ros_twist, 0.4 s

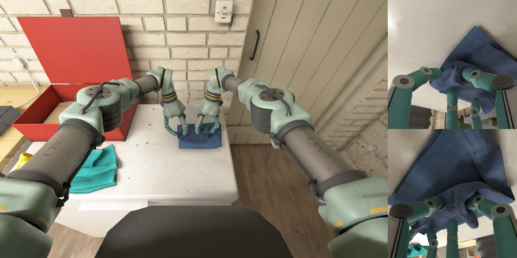R 597 -38 45, -27 22 -94, -91 -36 18, 36, tips 0 -26 147, 23 13 146, -23 13 146. L 592 58 45, -27 -24 -93, 92 -36 -17, 36, tips 0 26 147, 23 -13 147, -23 -13 147. Base. Head 0 48. Camera 107 0 602, 66 0 -75, 0 -100 0

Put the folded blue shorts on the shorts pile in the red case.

right_twist: {linear: {x: 0.000, y: -0.046, z: 0.077}, angular: {x: -0.05, y: -0.22, z: -0.02}}
right_gripper: {position: 0.036}
right_thumb: {thumb_x: 0.000, thumb_y: -0.003, thumb_z: 0.000}
right_index: {index_x: 0.000, index_y: 0.000, index_z: 0.000}
right_middle: {middle_x: 0.000, middle_y: 0.000, middle_z: 0.000}
left_twist: {linear: {x: 0.007, y: 0.027, z: 0.082}, angular: {x: 0.08, y: -0.23, z: 0.02}}
left_gripper: {position: 0.038}
left_thumb: {thumb_x: 0.000, thumb_y: 0.002, thumb_z: -0.001}
left_index: {index_x: 0.003, index_y: 0.000, index_z: 0.000}
left_middle: {middle_x: -0.003, middle_y: -0.002, middle_z: 0.000}
cmd_vel: {linear: {x: 0.000, y: 0.000}, angular: {z: 0.000}}
head: {pan: 0.00, tilt: 0.00}
